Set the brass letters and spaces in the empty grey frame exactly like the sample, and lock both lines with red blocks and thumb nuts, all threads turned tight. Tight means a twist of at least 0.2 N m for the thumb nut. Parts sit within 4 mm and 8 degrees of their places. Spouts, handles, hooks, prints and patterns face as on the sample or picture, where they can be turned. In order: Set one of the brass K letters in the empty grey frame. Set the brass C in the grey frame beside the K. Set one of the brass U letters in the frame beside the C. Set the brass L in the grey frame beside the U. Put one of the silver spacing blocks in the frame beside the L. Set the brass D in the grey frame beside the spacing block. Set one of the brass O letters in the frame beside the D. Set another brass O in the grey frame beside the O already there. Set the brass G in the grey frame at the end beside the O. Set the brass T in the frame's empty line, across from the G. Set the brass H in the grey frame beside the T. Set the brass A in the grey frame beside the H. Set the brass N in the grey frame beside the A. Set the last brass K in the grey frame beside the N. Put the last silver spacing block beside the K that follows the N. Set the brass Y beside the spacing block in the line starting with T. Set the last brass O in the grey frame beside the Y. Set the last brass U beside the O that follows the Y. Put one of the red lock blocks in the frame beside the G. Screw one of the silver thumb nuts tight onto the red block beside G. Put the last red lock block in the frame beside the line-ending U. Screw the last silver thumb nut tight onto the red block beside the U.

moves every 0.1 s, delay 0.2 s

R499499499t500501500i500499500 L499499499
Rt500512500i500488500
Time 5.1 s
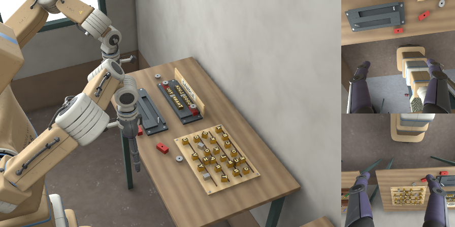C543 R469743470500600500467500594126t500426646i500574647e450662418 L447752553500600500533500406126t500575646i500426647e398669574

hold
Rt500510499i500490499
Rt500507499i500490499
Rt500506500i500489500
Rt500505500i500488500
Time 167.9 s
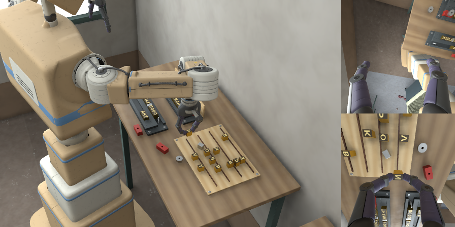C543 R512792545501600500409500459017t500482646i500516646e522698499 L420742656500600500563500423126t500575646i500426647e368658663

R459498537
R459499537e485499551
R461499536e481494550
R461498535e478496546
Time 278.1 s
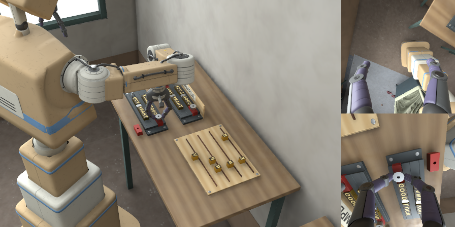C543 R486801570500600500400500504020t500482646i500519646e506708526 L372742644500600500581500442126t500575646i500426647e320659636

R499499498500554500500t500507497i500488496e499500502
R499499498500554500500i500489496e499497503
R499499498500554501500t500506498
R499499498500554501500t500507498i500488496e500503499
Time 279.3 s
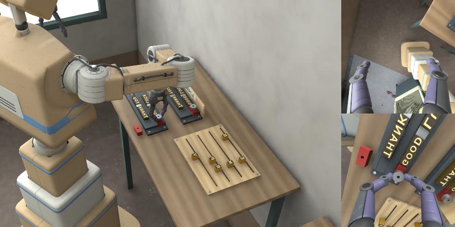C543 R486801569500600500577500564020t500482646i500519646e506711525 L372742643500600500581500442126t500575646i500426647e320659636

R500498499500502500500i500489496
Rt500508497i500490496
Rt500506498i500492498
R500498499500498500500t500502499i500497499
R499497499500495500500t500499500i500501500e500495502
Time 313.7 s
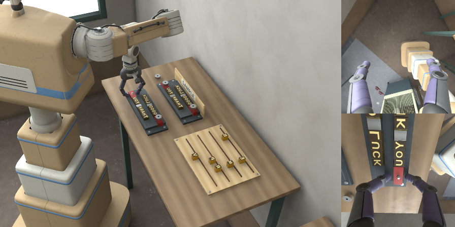C543 R456804610500600500409500459034t500474645i500525646e497705591 L324742663500600500596500473126t500575646i500426647e277659638

R500499499i500499500
R500494499i500497500e499494502
R500486499t500499501
R504483504500492500500t500502500
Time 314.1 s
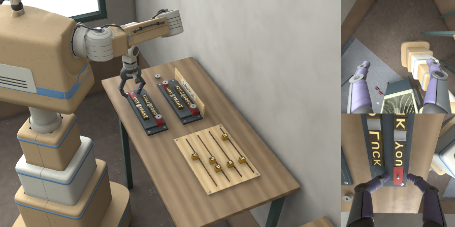C543 R456803610500600501409500459039t500471646i500527647e497704591 L324742663500600500596500473126t500575646i500426647e277659638

R510485513500478500500t500503500
R516490522500467500500
R519495527500460500500t500502500
R520497528500457500500e495491507
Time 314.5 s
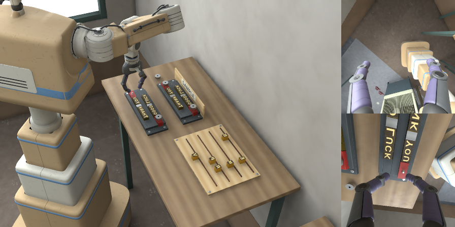C543 R460797616500600500424500435035t500473646i500525647e498699591 L324742663500600500596500473126t500575646i500426647e277659638

R521498528500455500500e493491509
R520498529501455500500e492493510
R520499528501456500500e490493512
R521499528501455499500e489497513
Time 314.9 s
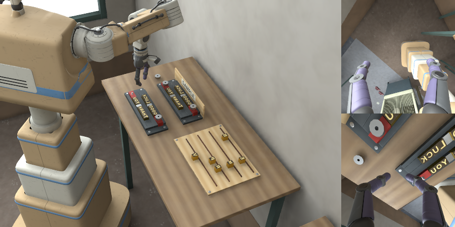C543 R468797628499600499477499403034t500474646i500525647e496695593 L324742663500600500596500473126t500575646i500426647e277659639

R520498528501456499500e489502511 Le502501501
R519500527501457500500e487505513
R519503526501459500500e485509513
R516507521501466500500e487516512
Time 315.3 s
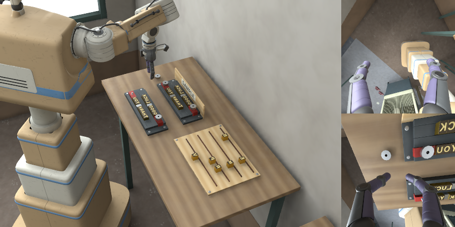C543 R477797641499600499541500409034t500475646i500525647e491695599 L324742663500600500596500473126t500575646i500426647e277659638

R512512516501473500500
R508513510501482499500
R504510505501491499500
R501505500501497500500
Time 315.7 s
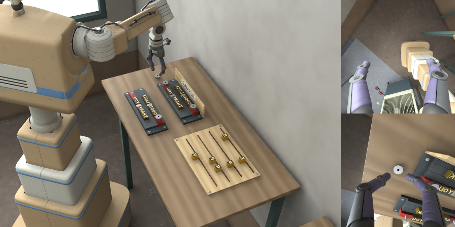C543 R482802649499600499573500432034t500475646i500525647e485701603 L324742663500600500596500473126t500575646i500426647e277659638

R499501499501499500500
hold
hold
R500499498
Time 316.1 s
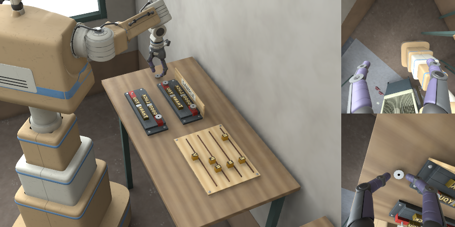C543 R483804649500600500575500434034t500475646i500525647e485702603 L324742663500600500596500473126t500575646i500426647e277659638

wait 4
R499499497
R499501495500500499500
R499505496
R500508498
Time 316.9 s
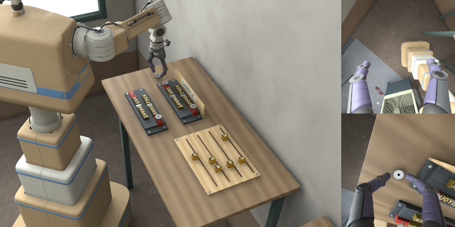C543 R483804649500600500575500434034t500475646i500525647e486702603 L324742663500600500596500473126t500575646i500426647e277659638

R500508499
R500505499
R499502498
R499500498
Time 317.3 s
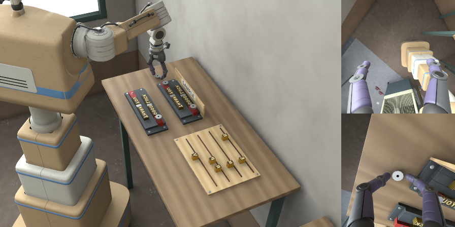C543 R483808648500600500575500434034t500475646i500525647e485705603 L324742663500600500596500473126t500575646i500426647e277659638

hold
hold
Rt500506500i500494500
hold
Rt500506500i500494500
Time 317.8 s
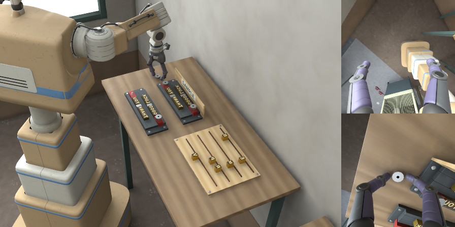C543 R483808648500600500575500434034t500475646i500525647e484705603 L324742663500600500596500473126t500575646i500426647e277659638

Rt500504498i500494498
Rt500510496i500486495
Rt500514494i500479491
R500497498i500480492
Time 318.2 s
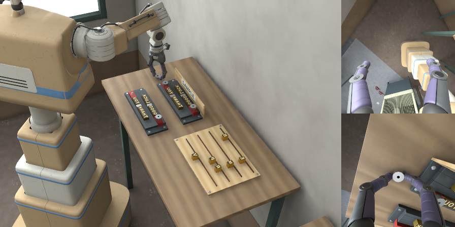C543 R483808648500600500575500434022t500481646i500519647e484705603 L324742663500600500596500473126t500575646i500426647e277659638

R499489498t500513495
R498478497500498500500t500514495i500480492
R495468492500492500500
R490463486500484500500e514476490
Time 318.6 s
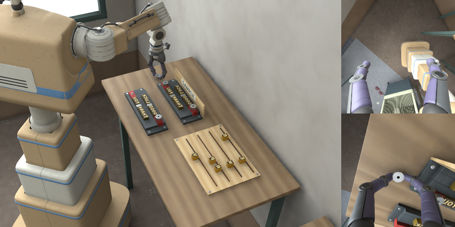C543 R482806648500600500576500435020t500482645i500518646e486702603 L324742663500600500596500473126t500575646i500426647e277659638

R483470476500471500500e514477486
R477482467499460500500t500512495i500481492
R473491462499454500500
R473497462499453501500e510498489
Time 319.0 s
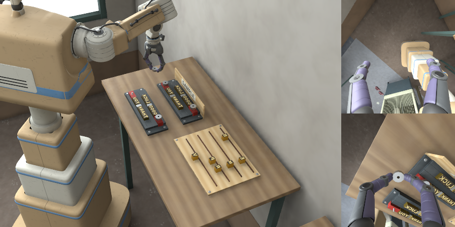C543 R477793641501600501593499462020t500482645i500518646e493691596 L324742663500600500596500473126t500575646i500426647e277659638

R472499462499453501500
R473499463499454500500 L500499499
R474500464499456500500
R477501468499461500500
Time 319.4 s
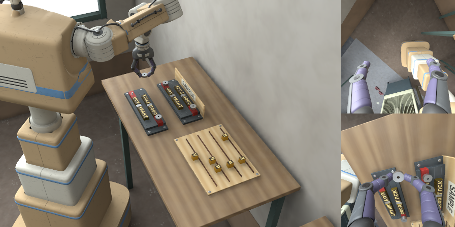C543 R466792625501600501595499531020t500482645i500518646e496690593 L324742663500600500596500473126t500575646i500426647e277658639

R481505474499468500500
R485508480499476501500
R492508489499487501500
R498506496
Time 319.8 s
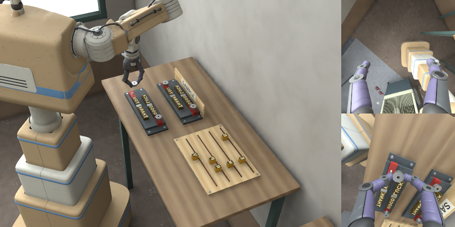C543 R457794612501600500566499575020t500482645i500518646e495691594 L324742663500600500596500473126t500575646i500426647e277658639

R500504498
R500501499500500500500
hold
hold
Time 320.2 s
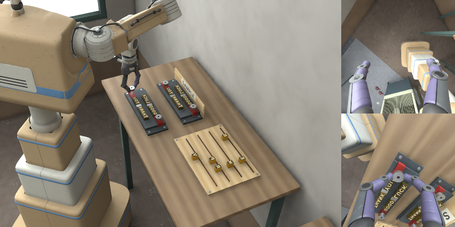C543 R456797610500600500560500580020t500482645i500518646e494693595 L324742663500600500596500473126t500575646i500426647e277658639

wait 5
R500501497501500500500
R500504496
R499505497
R499504499
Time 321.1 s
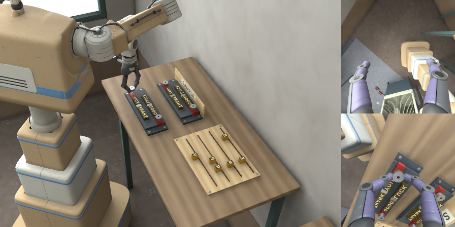C543 R456797610500600500560499580020t500482645i500518646e495694594 L324742663500600500596500473126t500575646i500426647e277658639

R500502499
hold
R500500498
Rt500514495i500479492
